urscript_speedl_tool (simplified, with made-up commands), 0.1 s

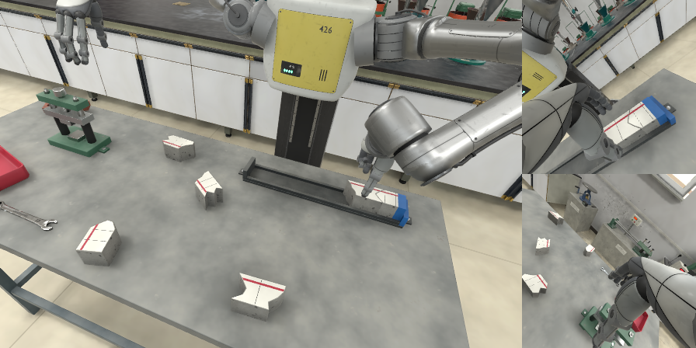R -399 243 722, 0 100 0, -8 0 -100, 104, tips 9 -10 133, 25 112 135, 7 113 135, -11 113 131. L 290 425 491, 0 100 0, -36 0 -93, 71, tips 12 -8 134, 26 -95 136, 7 -95 135, -11 -44 70. Base. Camera 520, 5 65 76, 100 -7 0

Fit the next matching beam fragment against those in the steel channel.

right: speedl(in_tool([0.039, 0.010, 0.031, 0.00, 0.03, -1.09]), a=5)
right: rq_move(0)
right: set_thumb([0.000, 0.000, 0.000])
right: set_index([0.000, 0.000, 0.000])
right: set_middle([0.000, 0.000, 0.000])
right: set_ring([0.000, 0.000, 0.000])
left: speedl(in_tool([-0.107, 0.057, -0.052, 0.04, 0.00, 1.13]), a=5)
left: rq_move(83)
left: set_thumb([0.000, 0.000, 0.000])
left: set_index([0.000, 0.000, 0.000])
left: set_middle([0.000, 0.000, 0.000])
left: set_ring([0.000, 0.000, 0.000])
set_base([0.000, 0.000, 0.00])
